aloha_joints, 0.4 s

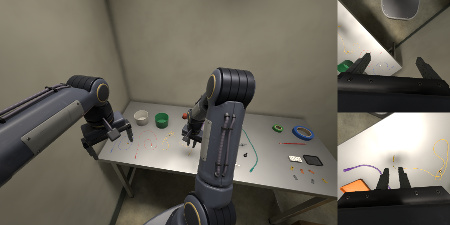R joints 15 24 -25 112 -11 34 36, 347 -427 96, 0 0 -100, 91 42 0, 22. L joints -52 31 -7 81 -10 84 48, 372 -60 361, 0 0 -100, 0 100 0, 110. Torso joints 529. Camera 40 -50 769, 60 -43 -67, -58 -81 0
[-0.914, 0.534, -0.121, 1.410, -0.181, 1.458, 0.846, 1.00, 0.262, 0.417, -0.438, 1.955, -0.192, 0.599, 0.633, 0.20, 0.529]

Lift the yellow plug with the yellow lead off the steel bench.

[-0.914, 0.534, -0.121, 1.410, -0.181, 1.459, 0.846, 1.00, 0.288, 0.545, -0.457, 1.972, -0.107, 0.455, 0.770, 0.20, 0.529]
